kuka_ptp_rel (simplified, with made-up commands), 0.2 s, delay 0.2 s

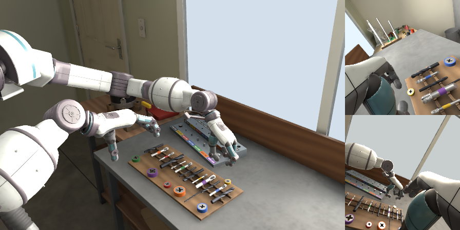R joints 93 34 -73 126 -134 53 -134, 578 162 282, 12 38 -92, 58 72 37, 119, tips 21 -14 152, 30 130 154, 6 130 154. L joints 56 59 -32 86 79 -52 -15, 778 448 71, 6 -13 -99, -91 41 -11, 19, tips 24 -31 133, 25 -85 135, 9 -54 93. Torso joints 474. Base. Camera 1068 -556 790, -40 81 -44, 91 42 -5

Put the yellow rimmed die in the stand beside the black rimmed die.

L: PTP_REL {A1 -0.33, A2 -0.99, A3 -0.47, A4 -0.88, A5 -1.61, A6 0.62, A7 0.53}
L: GRIP(18.5)
